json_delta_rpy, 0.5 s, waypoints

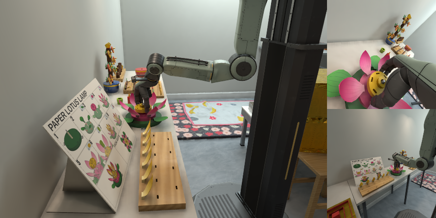R 456 -225 74, 1 -1 -100, 23 -97 1, 78, tips 19 7 149, 31 103 150, 8 103 149, -14 52 68. Base. Camera 572 877 517, -18 -91 -38, -98 20 0

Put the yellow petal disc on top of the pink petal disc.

{"arm": {"position": {"x": -0.2, "y": -0.1, "z": -3.0}, "rotation": {"roll": 0.1, "pitch": 0.0, "yaw": 0.1}, "grip": 0.70, "thumb": {"thumb_x": 0.1, "thumb_y": -1.1, "thumb_z": 0.0}, "index": {"index_x": 0.1, "index_y": 1.1, "index_z": 0.0}, "middle": {"middle_x": 0.0, "middle_y": 1.1, "middle_z": 0.1}, "ring": {"ring_x": 0.1, "ring_y": -0.8, "ring_z": 0.4}}, "base": {"forward": -0.1, "left": 0.0, "turn_left": 0.0}}
